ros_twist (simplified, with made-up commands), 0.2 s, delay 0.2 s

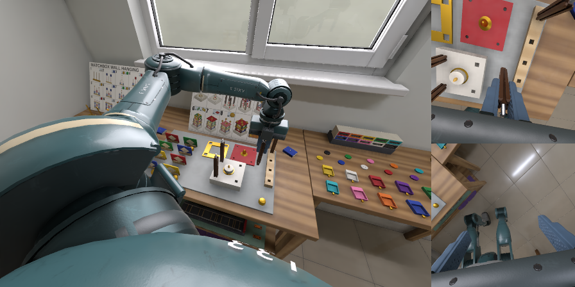R 361 -208 382, 0 0 -100, 0 -100 0, 110. L 474 249 148, 1 0 -100, 50 -87 0, 14. Base. Head 48 42. Camera 85 63 531, 49 56 -67, 75 -66 0

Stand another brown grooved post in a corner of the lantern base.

right_twist: {linear: {x: 0.000, y: 0.000, z: 0.000}, angular: {x: 0.00, y: 0.00, z: 0.00}}
right_gripper: {position: 0.110}
left_twist: {linear: {x: -0.188, y: 0.021, z: -0.018}, angular: {x: 0.00, y: 0.00, z: 0.00}}
left_gripper: {position: 0.000}
cmd_vel: {linear: {x: 0.000, y: 0.000}, angular: {z: 0.00}}
head: {pan: 0.00, tilt: 0.00}
